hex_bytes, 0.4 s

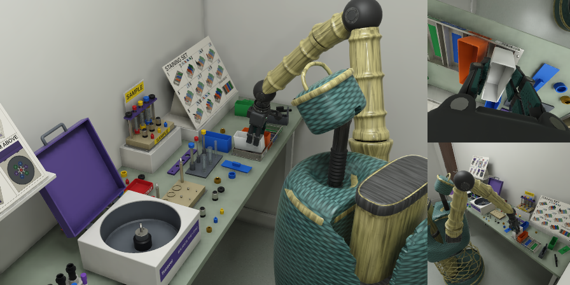R 146 1035 1756, -12 97 21, -43 14 -89, 42. Base. Camera 1922, -1 52 86, 100 2 0

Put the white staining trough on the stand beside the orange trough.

83982983F80C766815AC3800800800
